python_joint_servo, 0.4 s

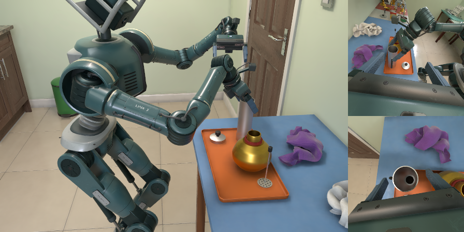R joints 71 8 -62 90 -133 87 39, 545 66 166, 49 28 -83, 50 -86 0, 101. L joints 53 49 -18 96 -64 89 -41, 468 201 300, 9 -89 -45, -99 -11 1, 110. Torso joints 320. Base. Camera 483 -1000 672, -18 86 -47, 98 20 -2
right.servo_j([1.240, 0.135, -1.086, 1.570, -2.325, 1.526, 0.676])
right.gripper.move(0.101)
left.servo_j([0.923, 0.852, -0.318, 1.684, -1.117, 1.549, -0.718])
left.gripper.move(0.110)
torso.move(0.320)
base.move(0.000, 0.000, 0.000)

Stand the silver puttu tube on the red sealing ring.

right.servo_j([1.230, 0.131, -1.095, 1.552, -2.336, 1.503, 0.670])
right.gripper.move(0.076)
